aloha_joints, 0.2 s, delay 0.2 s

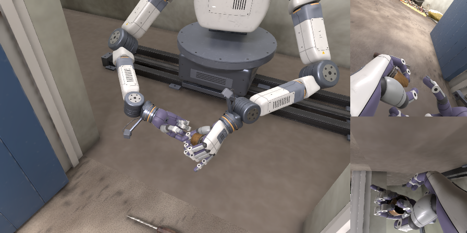R joints 34 35 -54 76 130 -48 121, 576 -49 164, 48 83 27, -38 48 -79, 78, tips 15 0 125, 24 93 125, 6 93 125, -10 40 66, -21 39 59. L joints 38 25 -62 85 -150 21 -88, 607 -52 162, 7 -89 -45, -99 -11 6, 9, tips 19 -31 122, 22 -52 99, 3 -57 116, -12 -50 94, -34 -115 95. Torso joints 21. Base. Camera 1116 51 746, -72 -19 -67, -26 97 1
[0.662, 0.430, -1.080, 1.486, -2.623, 0.358, -1.542, 0.10, 0.019, -0.031, 0.122, 0.022, -0.052, 0.099, 0.003, -0.057, 0.116, -0.012, -0.050, 0.094, -0.034, -0.115, 0.095, 0.586, 0.608, -0.945, 1.330, 2.261, -0.835, 2.107, 0.81, 0.015, 0.000, 0.125, 0.024, 0.093, 0.125, 0.006, 0.093, 0.125, -0.010, 0.040, 0.066, -0.021, 0.039, 0.059, 0.021, 0.000, 0.000, 0.000]

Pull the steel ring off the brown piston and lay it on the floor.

[0.663, 0.431, -1.080, 1.487, -2.623, 0.361, -1.542, 0.00, 0.014, -0.034, 0.123, 0.022, -0.052, 0.098, 0.003, -0.057, 0.116, -0.011, -0.048, 0.091, -0.034, -0.115, 0.095, 0.601, 0.585, -0.948, 1.309, 2.260, -0.845, 2.111, 0.81, 0.015, 0.000, 0.125, 0.024, 0.093, 0.125, 0.006, 0.094, 0.125, -0.010, 0.040, 0.067, -0.021, 0.039, 0.059, 0.021, 0.000, 0.000, 0.000]
